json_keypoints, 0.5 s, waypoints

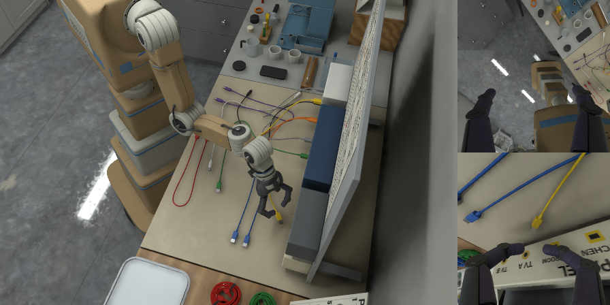R 120 -722 64, 4 -46 -89, 100 9 0, 27, tips 0 -22 130, 0 21 131. L 358 197 557, 0 0 -100, 0 -100 0, 126, tips 0 75 146, 0 -74 147. Base. Camera -298 -1099 1177, 31 48 -82, 82 -57 -3
{"right": {"points": [114.7, -667.6, 170.2, 96.8, -724.3, 63.4, 143.2, -720.3, 63.6], "thumb": [0.0, -22.1, 130.1], "index": [0.0, 21.2, 130.8]}, "left": {"points": [358.2, 197.2, 676.5, 358.0, 124.3, 556.5, 357.9, 270.4, 556.6], "thumb": [0.0, 74.5, 146.0], "index": [0.0, -74.1, 146.5]}, "base": [0.0, 0.0, 0.000]}

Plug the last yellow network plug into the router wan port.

{"right": {"points": [126.7, -668.7, 135.0, 101.0, -725.9, 30.0, 147.5, -727.6, 29.9], "thumb": [0.0, -22.2, 130.2], "index": [0.0, 21.4, 130.9]}, "left": {"points": [358.4, 197.5, 676.3, 358.3, 124.5, 556.3, 358.2, 270.6, 556.4]}}
